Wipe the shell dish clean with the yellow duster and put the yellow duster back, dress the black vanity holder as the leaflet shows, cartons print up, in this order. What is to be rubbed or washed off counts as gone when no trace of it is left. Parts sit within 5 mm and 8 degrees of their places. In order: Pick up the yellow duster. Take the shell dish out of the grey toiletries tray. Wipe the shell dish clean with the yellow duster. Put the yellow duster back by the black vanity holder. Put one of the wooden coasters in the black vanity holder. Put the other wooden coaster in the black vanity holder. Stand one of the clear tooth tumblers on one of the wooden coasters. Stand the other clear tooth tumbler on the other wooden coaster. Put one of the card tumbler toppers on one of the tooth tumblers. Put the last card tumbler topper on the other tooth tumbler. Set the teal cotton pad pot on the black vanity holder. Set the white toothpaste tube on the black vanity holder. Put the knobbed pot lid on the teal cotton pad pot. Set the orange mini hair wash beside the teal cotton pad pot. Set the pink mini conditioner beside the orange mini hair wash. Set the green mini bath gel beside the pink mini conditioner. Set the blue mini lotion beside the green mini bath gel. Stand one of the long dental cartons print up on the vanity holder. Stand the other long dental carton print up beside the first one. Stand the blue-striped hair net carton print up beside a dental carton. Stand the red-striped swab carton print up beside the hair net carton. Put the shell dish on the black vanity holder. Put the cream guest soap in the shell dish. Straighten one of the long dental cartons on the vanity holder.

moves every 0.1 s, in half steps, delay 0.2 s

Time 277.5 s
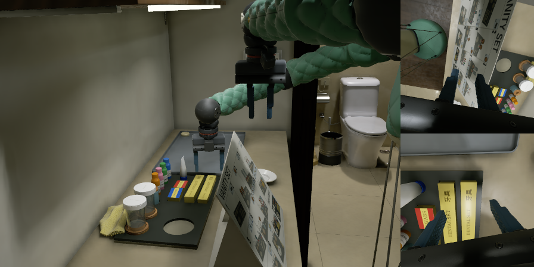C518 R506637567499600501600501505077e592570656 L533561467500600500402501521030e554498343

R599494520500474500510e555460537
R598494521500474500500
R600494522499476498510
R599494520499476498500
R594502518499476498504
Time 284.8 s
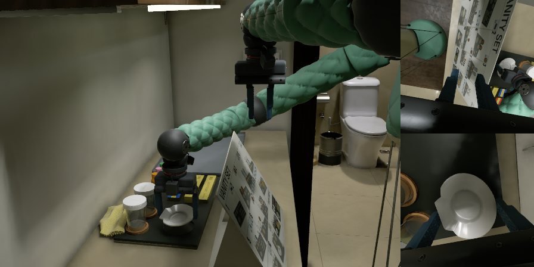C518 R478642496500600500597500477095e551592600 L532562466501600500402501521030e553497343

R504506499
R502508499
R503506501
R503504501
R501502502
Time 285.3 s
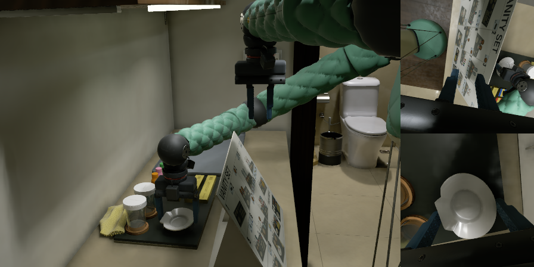C518 R478645495500600501597500476095e551593599 L532562466500600500402501521030e553497343

R503502501
R503502501
R503502501
R502502499
R502504499
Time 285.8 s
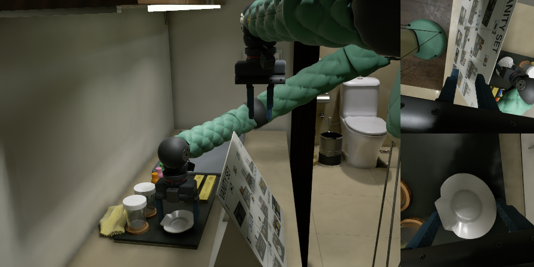C518 R478647496500600501597500476095e552593599 L532562466500600500402501521030e553497343

R503504501
R503504501
hold
R503502501
hold
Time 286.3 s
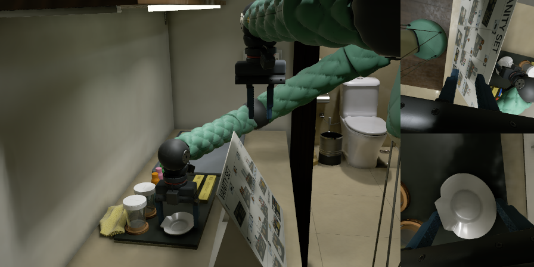C518 R478648496501600501597500476095e552594598 L533562466500600500402501521030e553497343

R503496501
hold
hold
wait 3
R502496499500500500513
R500498500
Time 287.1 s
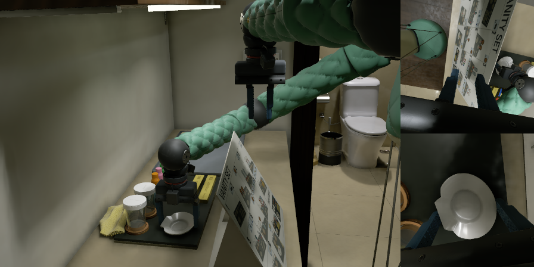C518 R479648496500600501597500476095e552594598 L532562466501600500402501521030e553497343

hold
R503498501
hold
R503488501
R503474503
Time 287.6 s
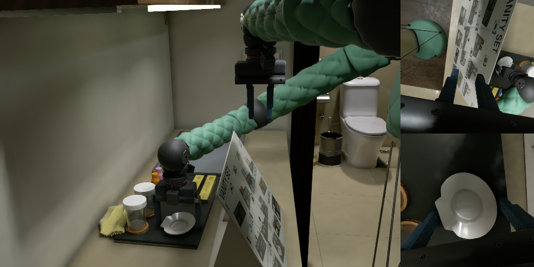C518 R478648495501600501597500476108e552594598 L532562466501600500402501521030e553497343

R507458519500504500500
R515448541500512500495
R523456568500518500500
R530478591500524500492
R536494602500528500500
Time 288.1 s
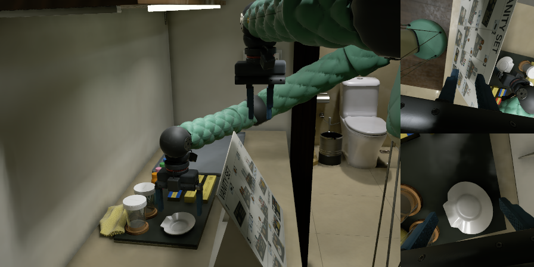C518 R480639502500600501596500470106e553592603 L532562466501600500402501521030e553497343

R536496606500530500497
R535498600500528500500
R535498604500528500500
R536498602500528500500e556482569
R535496598500528500495
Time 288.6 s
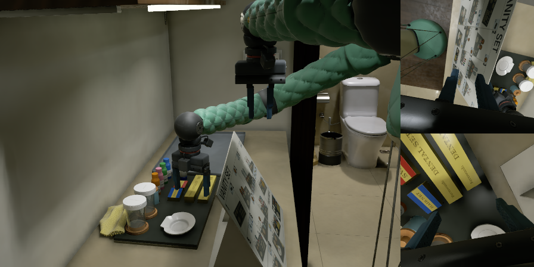C518 R489638530500600500585500447097e567590625 L533562467500600500402501521030e553497343

R533494601500530500500
R533496601499528498497
R532496601500528500500
R529498600502528499497
R525496602502530499500
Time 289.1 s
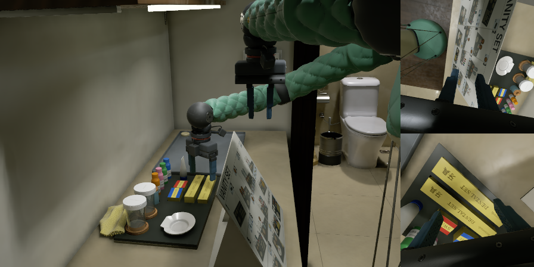C518 R498638558500600500567500426089e586584646 L533562467500600500402501521030e553497343

R521494601500530500497
R518496604500530500500
R516496605500530500497
R511496605500528500500e541458534
R508494608500530500497
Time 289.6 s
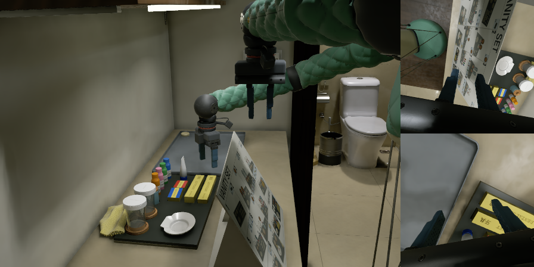C518 R503638587500600500543500410080e604573661 L533562467500600500402501521030e554498343

R505494605500530500500
R501496604502530499497
R497496606502530499500
R493494607501530502497
R490494604501530502500
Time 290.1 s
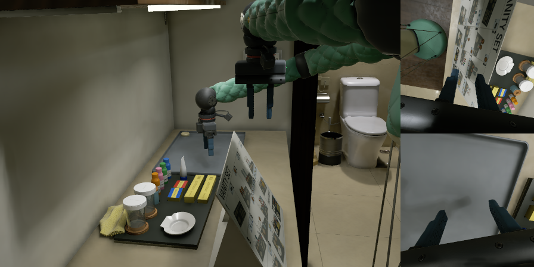C518 R504637617501600500516500401074e616561670 L533562467500600500402501521030e554498343

R487496603500528500497
R484494600500528500500
R480494601503528501497
R475494603503530501500
R473494600501528502497 L503498497
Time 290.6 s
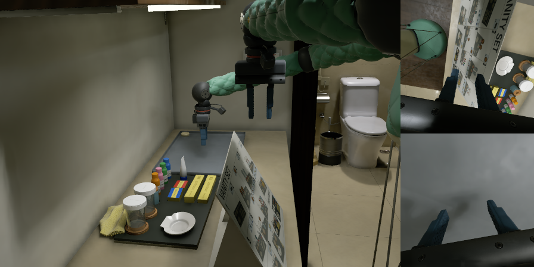C518 R500637646501600499488499401065e621555673 L533562467500600500402501521030e554498342

R472494602500528500500e465518485
R471496600502528499497
R470496597503528501500
R472494596503528501500
R471494599503528501500
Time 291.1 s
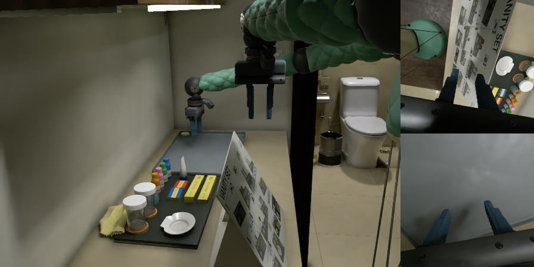C518 R491637675501600499461500408059e617556672 L532562467500600500402501521030e554498342

R471494600503528501495
R471494600501528502500
R469494599503530501500
R472512585502526499500
R480534565502520499500
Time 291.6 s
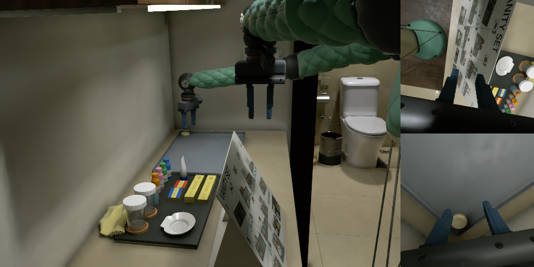C518 R481636706500600499435499424054e600562664 L533562467500600500402501521030e554498342

R489542538503512501500
R499536513504504500497
R504522500504500500497
R505504496503500501497
hold
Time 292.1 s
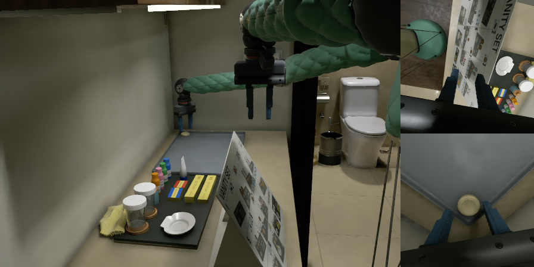C518 R478646716500600499428500431051e588566656 L532562467501600500402501521030e554498342

hold
hold
hold
hold
hold
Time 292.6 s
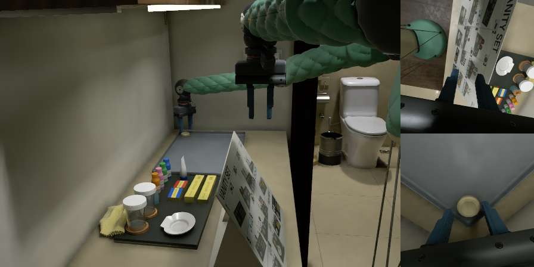C518 R478646716500600500428500431051e588566655 L532562467501600500402501521030e554498342

hold
R505506496
R505516496
R504518494
R505514496
R505506496
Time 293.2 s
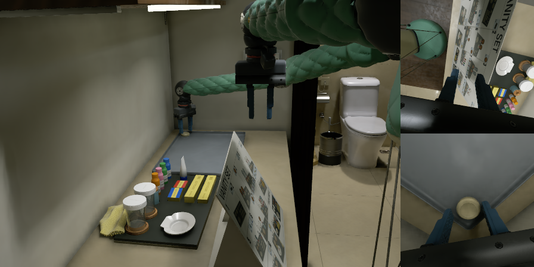C518 R478648716500600500428500431051e587567655 L533562467500600500402501521030e554498342

hold
R505494496500498500496
hold
R503494497500500500496
hold
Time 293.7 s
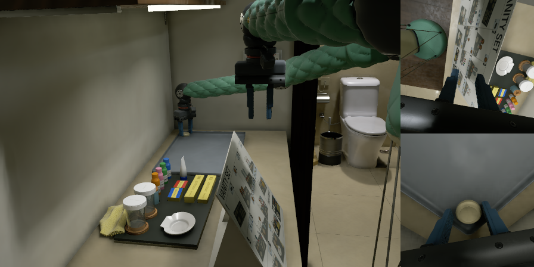C518 R478651716500600500428500430048e586568654 L533562467501600500402501521030e554498342

R505496496500500500496
hold
R506494498
R506482498
R504466494501500502496
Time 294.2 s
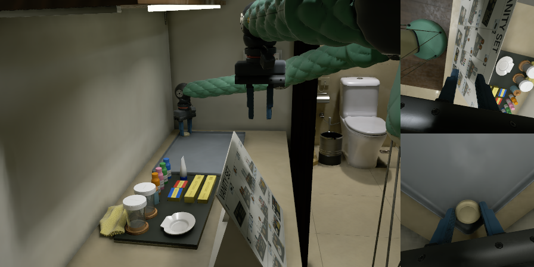C518 R478651716501600500428500430043e586568653 L532562467501600500402501521030e554498342

R507442485501496502500e504480511
R513428472500488500500
R522436449498478501500
R526462426498470501500
R527482419498464501500
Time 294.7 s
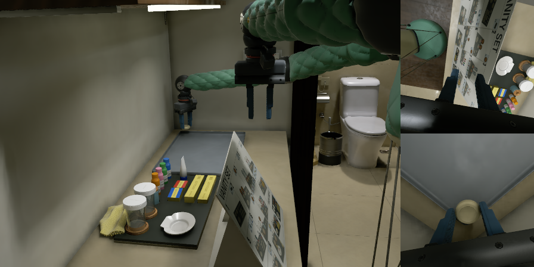C518 R479639712500600501433500426043e594564660 L533562467501600500402501521030e554498342

R526492415498462501500
R528496415497462499500
R528496415499464498500
R526496415500464500500e515496507
R528496415498462501500e515492507
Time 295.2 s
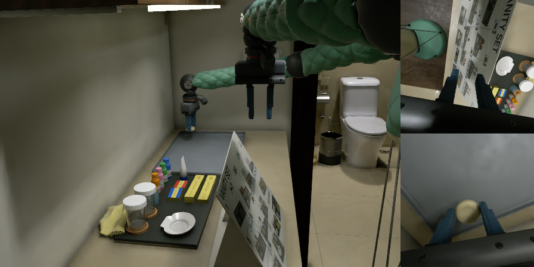C518 R486636690500600500462500408043e610560668 L532562467501600500402501521030e554498342

R529494417498462501500
R529496417500462500500
R527496417500464500500
R526496415497462499500
R527496417497464499500
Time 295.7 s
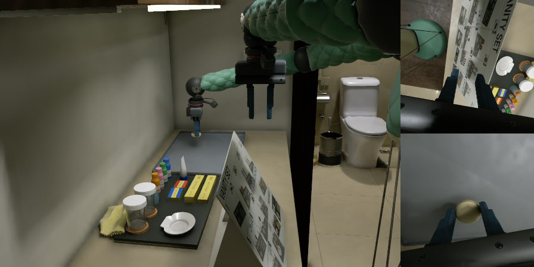C518 R494636665500600501500501400043e619554673 L533562467500600500402501521030e554498342

R524496416500464500500
R522496417500464500500
R522496417500462500500
R518496418500464500500
R515496415500464500500
